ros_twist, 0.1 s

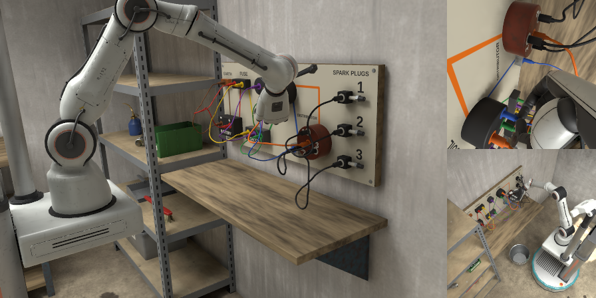R 750 64 1100, 43 90 4, 8 1 -100, 0, tips 24 55 155, 26 76 158, 9 63 93, -14 60 83, -30 58 75. Base. Camera -118 -1049 1315, 49 83 -26, 85 -52 -7

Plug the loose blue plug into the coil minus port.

twist: {linear: {x: 0.008, y: -0.003, z: 0.028}, angular: {x: 0.00, y: 0.00, z: 0.00}}
gripper: {position: 0.000}
thumb: {thumb_x: -0.001, thumb_y: 0.011, thumb_z: -0.001}
index: {index_x: 0.000, index_y: 0.000, index_z: 0.000}
middle: {middle_x: 0.000, middle_y: -0.003, middle_z: -0.018}
ring: {ring_x: 0.000, ring_y: 0.000, ring_z: 0.000}
little: {little_x: 0.000, little_y: 0.000, little_z: 0.000}
cmd_vel: {linear: {x: 0.000, y: 0.000}, angular: {z: 0.00}}
